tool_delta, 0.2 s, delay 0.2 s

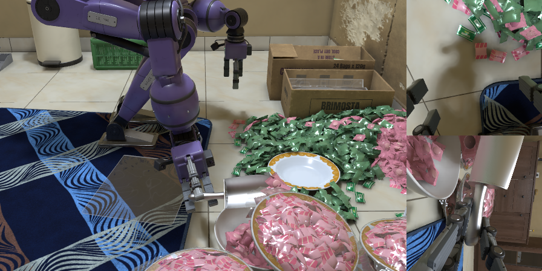R -11 582 792, 19 11 -98, -19 -97 -15, 19. L 119 580 1545, 0 100 0, 0 0 -100, 128. Camera 745, 0 47 88, 100 0 0

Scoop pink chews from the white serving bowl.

R500502506499495501481 L500500500
